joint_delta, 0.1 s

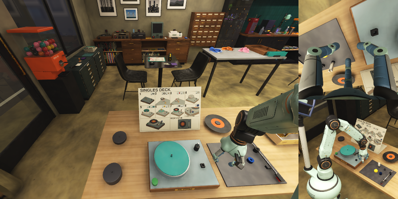R joints 27 9 125 6 39 -70, 317 -166 109, -1 1 -100, 79 61 0, 51, tips 0 -34 146, 29 17 146, -29 16 146. Torso joints 268. Base. Camera 59 205 681, 79 -5 -61, -6 -100 0

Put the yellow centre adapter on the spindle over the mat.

R570559427502510486499t500500500i500500500m500500500
